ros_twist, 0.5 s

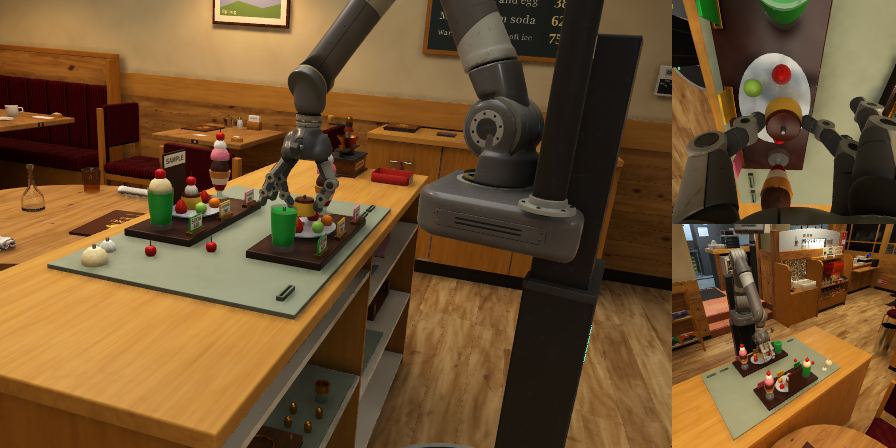R 498 -16 102, 0 0 -100, 98 18 0, 46, tips 0 -36 176, 30 95 176, 0 33 178, -30 94 177. Base. Camera -162 1117 444, 43 -86 -29, -88 -47 7

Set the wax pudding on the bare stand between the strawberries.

twist: {linear: {x: 0.000, y: 0.003, z: -0.044}, angular: {x: 0.01, y: 0.00, z: 0.00}}
gripper: {position: 0.031}
thumb: {thumb_x: 0.000, thumb_y: 0.000, thumb_z: 0.000}
index: {index_x: 0.000, index_y: 0.000, index_z: 0.000}
middle: {middle_x: 0.000, middle_y: 0.000, middle_z: 0.000}
ring: {ring_x: 0.000, ring_y: 0.000, ring_z: 0.000}
cmd_vel: {linear: {x: 0.000, y: 0.000}, angular: {z: 0.000}}
